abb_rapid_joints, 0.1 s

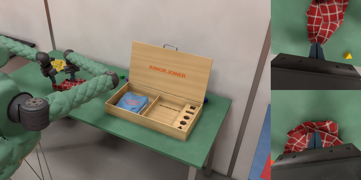R joints 81 8 -89 84 81 -89 -160, 767 198 36, 0 0 -100, 83 -56 0, 1. L joints 106 56 -111 137 75 -76 -96, 582 201 121, 25 0 -97, 2 -100 0, 2. Torso joints 601. Base. Camera -533 -1169 1172, 70 43 -56, 52 -85 0
T_ROB_R: MoveAbsJ [81.2,8.0,-89.0,84.5,80.6,-88.7,-159.6], vmax, fine, tool0;
T_ROB_R: g_MoveTo 1.0;
T_ROB_L: MoveAbsJ [106.0,55.9,-110.9,137.2,75.0,-76.5,-95.7], vmax, fine, tool0;
T_ROB_L: g_MoveTo 1.8;
Set_torso [600.5];
Set_base [0.0,0.0,0.0];

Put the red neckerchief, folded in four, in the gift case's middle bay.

T_ROB_R: MoveAbsJ [81.7,8.2,-88.2,84.6,81.6,-89.6,-159.5], vmax, fine, tool0;
T_ROB_R: g_MoveTo 1.1;
T_ROB_L: g_MoveTo 4.3;
